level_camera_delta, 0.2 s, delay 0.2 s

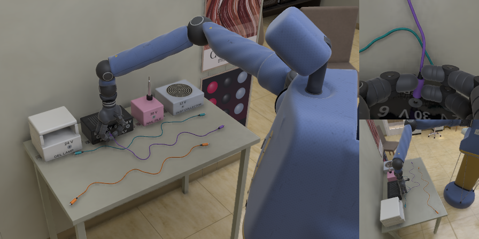R -293 1220 1631, 1 100 -2, -77 -1 -64, 3, tips 0 -13 158, 15 12 160, -15 13 160. Base. Camera 1257, 1 56 83, 100 -2 0

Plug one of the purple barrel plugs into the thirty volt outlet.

R495500509500500500497t500514491i500488493m500487493 B500500500
